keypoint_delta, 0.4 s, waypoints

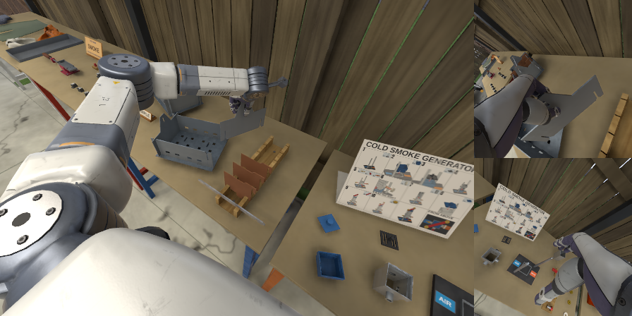R 563 210 -69, 0 100 0, 54 0 84, 96, tips 15 -12 123, 21 106 124, 4 106 125, -13 107 122, -28 104 102. L 31 474 631, -2 100 6, 32 6 -95, 0, tips 16 -41 124, 20 -55 126, 4 -53 125, -13 -50 121, -28 -51 109. Head 33 50. Camera 718, 0 77 64, 100 0 0

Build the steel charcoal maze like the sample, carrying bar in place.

R500501499500499500500499500 L429479491504499498483499495t500482493i500512496m500504498r501501499l500500500
